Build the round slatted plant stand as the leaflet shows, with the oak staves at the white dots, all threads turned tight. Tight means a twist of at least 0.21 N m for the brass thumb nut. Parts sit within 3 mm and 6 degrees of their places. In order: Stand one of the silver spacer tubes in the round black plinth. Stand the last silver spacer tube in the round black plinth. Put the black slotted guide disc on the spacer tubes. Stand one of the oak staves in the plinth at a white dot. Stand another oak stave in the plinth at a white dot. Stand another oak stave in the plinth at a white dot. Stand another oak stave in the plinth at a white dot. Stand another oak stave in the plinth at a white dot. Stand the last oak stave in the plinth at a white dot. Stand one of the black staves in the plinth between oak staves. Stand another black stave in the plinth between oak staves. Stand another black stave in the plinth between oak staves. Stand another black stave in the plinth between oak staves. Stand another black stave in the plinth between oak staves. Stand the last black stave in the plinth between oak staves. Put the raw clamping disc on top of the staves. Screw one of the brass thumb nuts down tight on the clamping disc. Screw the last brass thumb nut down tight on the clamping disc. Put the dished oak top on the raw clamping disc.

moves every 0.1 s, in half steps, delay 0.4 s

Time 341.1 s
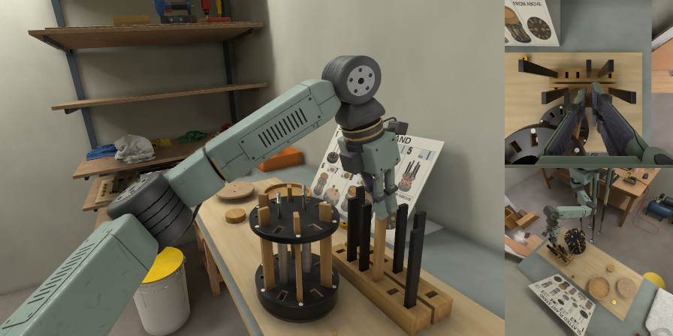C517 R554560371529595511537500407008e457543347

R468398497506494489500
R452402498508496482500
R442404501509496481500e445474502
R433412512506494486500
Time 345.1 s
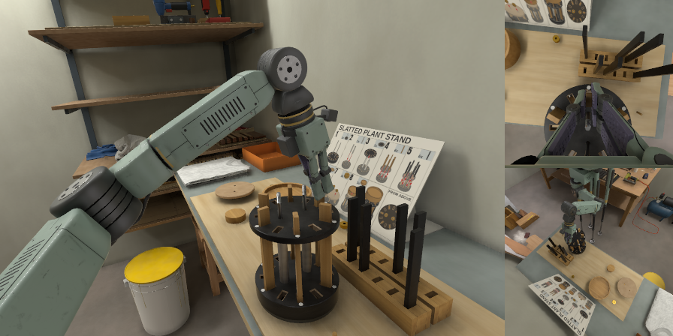C517 R529557385527595514547500412008e436541349

hold
R500480500
R501462499500500500504
R506454495500500497500
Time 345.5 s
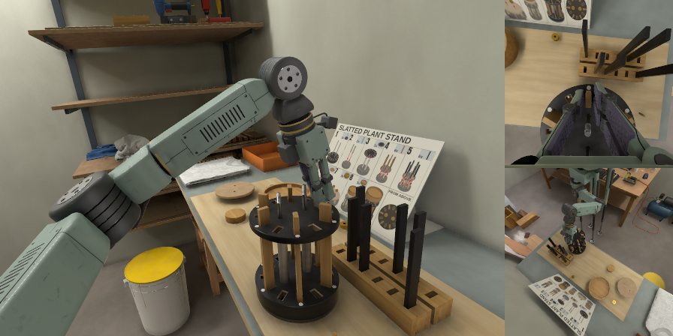C517 R529559385527595514547500412017e436542349

R511462488502502496500
R527476473505502490500
R543490455509504483500
R560498438511506476500
R569500427513506472500
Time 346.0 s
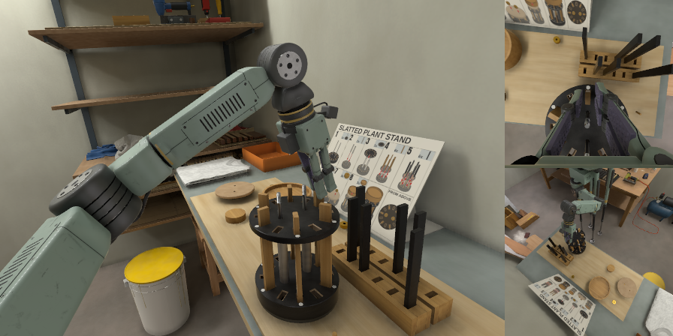C517 R529553385528595514547499412021e438538348

R573502423513506472500
R575508422513508472500
R569512427513508472500e511538506
R558516436510506475500
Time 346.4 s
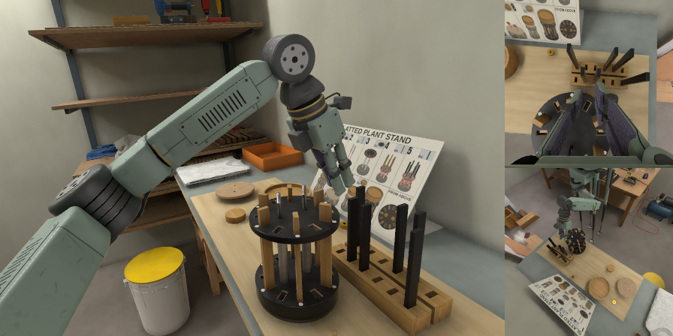C517 R537550376538590519544500410021e437540348

R545514451508504479500
R533512468504504486500
R519518480503502492500
R512522489502502496500
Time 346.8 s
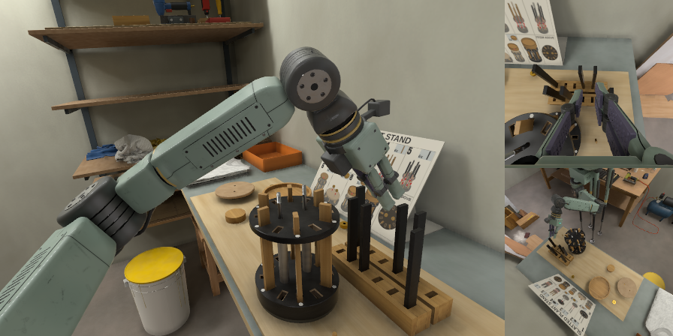C517 R552551361556579525540500408021e438545349

R503516494
hold
hold
hold
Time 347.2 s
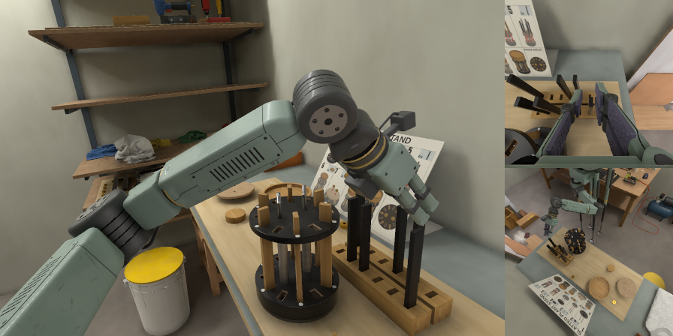C517 R559554353565572526538500407021e440550350

hold
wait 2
R501518501
R501536501
R500546500
